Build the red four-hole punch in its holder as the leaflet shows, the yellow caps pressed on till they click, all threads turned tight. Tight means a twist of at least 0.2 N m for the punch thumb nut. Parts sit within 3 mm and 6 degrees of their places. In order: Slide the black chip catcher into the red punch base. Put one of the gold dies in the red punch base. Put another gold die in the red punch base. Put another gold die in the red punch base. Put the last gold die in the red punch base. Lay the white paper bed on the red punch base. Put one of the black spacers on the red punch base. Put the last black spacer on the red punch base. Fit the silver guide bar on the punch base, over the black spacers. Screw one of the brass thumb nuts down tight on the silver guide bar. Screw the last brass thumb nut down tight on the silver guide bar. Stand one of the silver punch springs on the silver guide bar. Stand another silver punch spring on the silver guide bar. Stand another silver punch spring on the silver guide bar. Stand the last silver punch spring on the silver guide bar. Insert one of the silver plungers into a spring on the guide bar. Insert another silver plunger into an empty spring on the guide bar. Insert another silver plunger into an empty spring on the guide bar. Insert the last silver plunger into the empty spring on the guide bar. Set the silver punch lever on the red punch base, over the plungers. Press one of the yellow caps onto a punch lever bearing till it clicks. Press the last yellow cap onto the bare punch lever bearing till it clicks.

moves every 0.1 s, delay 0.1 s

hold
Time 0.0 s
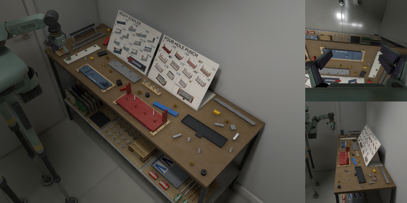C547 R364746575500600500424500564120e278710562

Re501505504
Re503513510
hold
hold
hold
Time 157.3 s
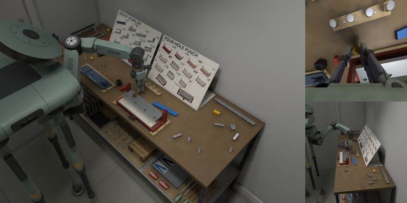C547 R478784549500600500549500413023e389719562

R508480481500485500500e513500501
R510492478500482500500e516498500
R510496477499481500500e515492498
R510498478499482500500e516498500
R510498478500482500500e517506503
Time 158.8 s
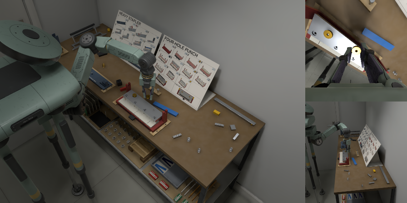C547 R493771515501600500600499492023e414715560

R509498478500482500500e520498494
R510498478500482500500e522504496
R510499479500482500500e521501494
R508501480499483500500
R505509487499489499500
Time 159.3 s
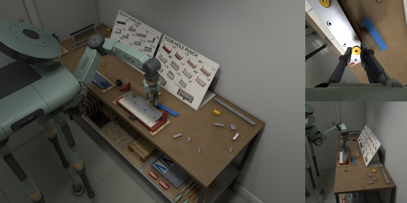C547 R498770503500600500596500527023e426714557

R503517494500495499500
R501513498
hold
hold
hold
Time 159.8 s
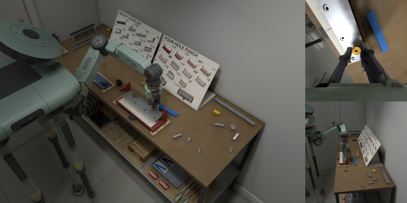C547 R500775499501600500593500537023e429714556

hold
R500504501
R501507502500500501500
R501507502
R500506501
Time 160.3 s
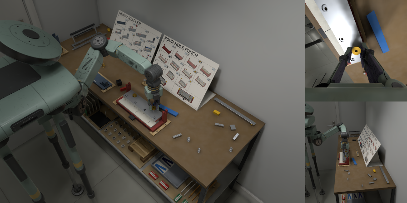C547 R500777500500600500593500537023e429715556

R499506500
R500506500
R500504500
hold
hold
R500502501500522500500
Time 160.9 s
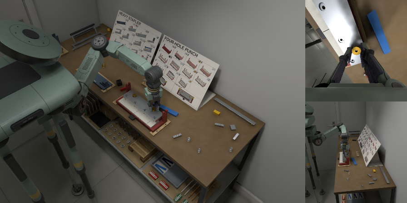C547 R500779500500600500593500537023e429716556

R500502501500544500500
R500502501500551500500e504520505
R500502501500553500500
R500502501500552500500
R500502501500553500500
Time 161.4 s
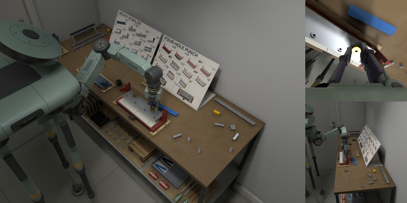C547 R500779500500600500595500467023e431723558

R500502501500553500500
R500502501500552500500
R500503501500553500500e504518502
R500503501500553500500
R501503501500553500500e500504501
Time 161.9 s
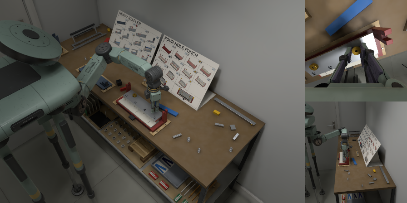C547 R500779500500600500525500403023e433731559

R501503501500553500500e499497500
R501503501500553500500
R501503501500552500500e502506500
R501503501500553500500e498495500
R501503501500552500500
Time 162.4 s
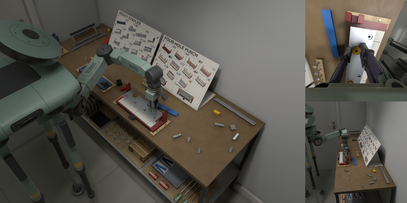C547 R500779500500600500433500426023e434733559

R501503501501552500500
R500503501500554500500e499502501
R500503501500552500500e498495500
R500503500501552499500
R500503500501551500500
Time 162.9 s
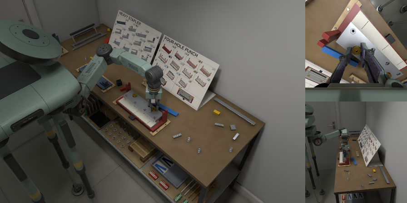C547 R500779500500600499401500516023e433732559

R500503500500553500500e499498500
R500503501500554500500e497494500
R500503501500552500500
R500503501500552500500e502507500
R500503500500551500500e500496499
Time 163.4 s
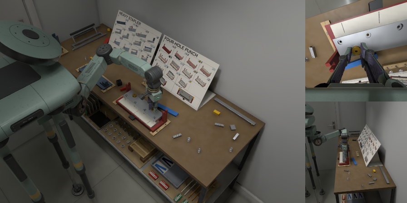C547 R500779499500600500459500591023e433733559

R500503500500552500500
R500503501501550500500
R500503501500531500500
R500503501500510500500
hold
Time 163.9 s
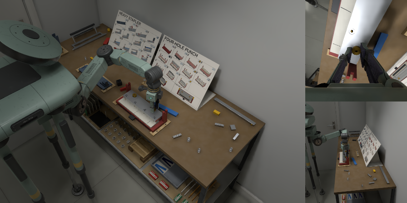C547 R500779499500600500540500591023e434734559

hold
R500503500500500500510
hold
hold
hold
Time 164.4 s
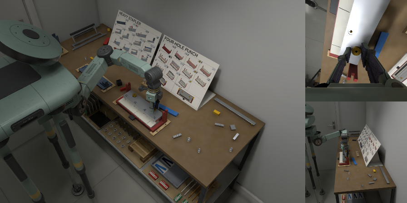C547 R500780499500600499542500591032e434735559

hold
hold
R500500501500489500500
R501499500500468500500
R501499500500453500500
R501500500500448500500
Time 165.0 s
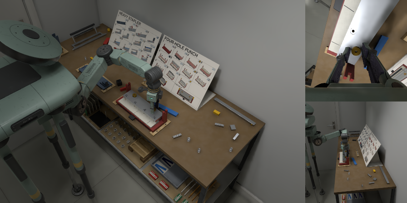C547 R500780500500600500521500598033e433733559

R500500501500448500500
R500500500500448500500
R500500500500448500500
R501500500499449500500
R500500501499447500500
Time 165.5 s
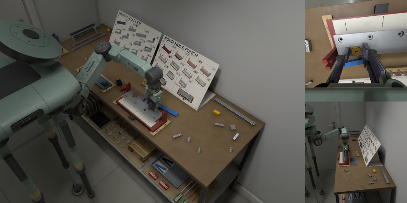C547 R500780500500600500430500572033e432725558

R500499501500448500500e495480496
R500500500500449500500
R500500500500449500500e498495499
R500500501500448500500e499502501
R500500501500449500500
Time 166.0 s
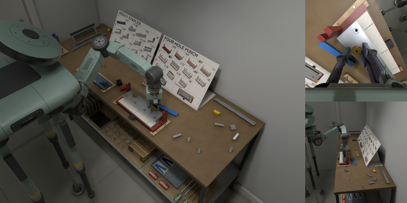C547 R500780500500600500402500480033e430718557

R499500500500448500500e499501501
R499500500500447500500
R500500500500447500500e499499500
R500499500500448500500e500503501
R500500500500448500500e500500500
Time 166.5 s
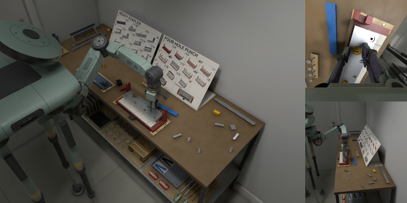C547 R500780500500600500463500407033e430717556

R500500501500448500500e500503501
R499500500500448500500
R499500499500448500500e499498500
R500500499500448500500e501503501
R500500500500448500500e500499500
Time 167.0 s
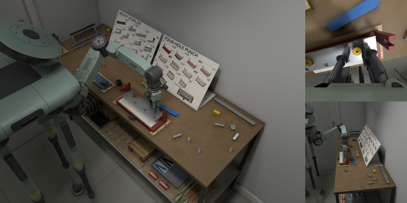C547 R500780500500600500557500418033e429717557

R500500500500447500500e501504501
R500500499500448500500
R500500499500448500500e498489496
R500499500500448500500
R500500500500460500500e499495499
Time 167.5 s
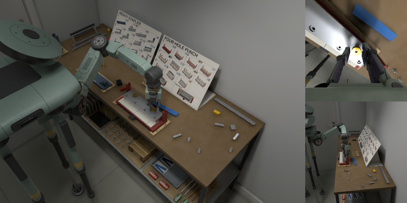C547 R500780500500600500600500502033e429715556

R500500500500481500500
hold
hold
R500499500500500500467
hold
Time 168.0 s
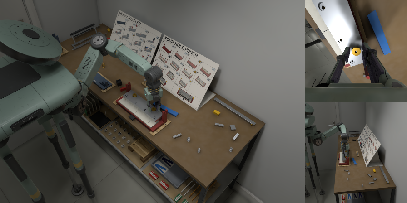C547 R500780500500600500593500537033e429714556

R500500500
hold
hold
hold
R500500500500512500500
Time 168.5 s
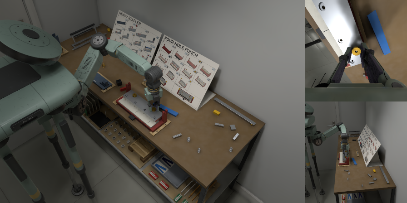C547 R500780500500600500593500538023e429714556

R500500500500533500500
R500500500500548500500
R500500500500551500500e505521505
R500501500500551500500
R500501500500552500500
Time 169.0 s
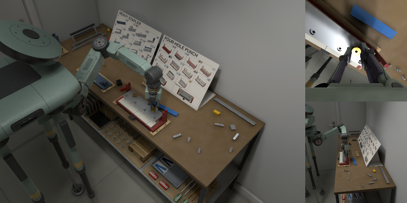C547 R500780500500600500597500476023e430720557

R500501501500552500500
R500501501500553500500
R500501501500553500500
R500501501500552501500e505518502
R500501501500553501500
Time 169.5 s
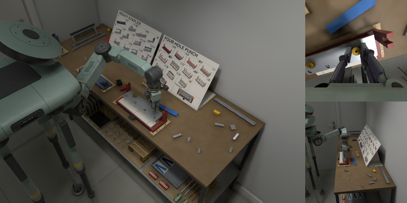C547 R500780500501600500532500405023e432728559

R500501501500552500500
R500501501500553500500e498495500
R500501501500553500500
R500501501501552500500
R500501501501553500500e501502500
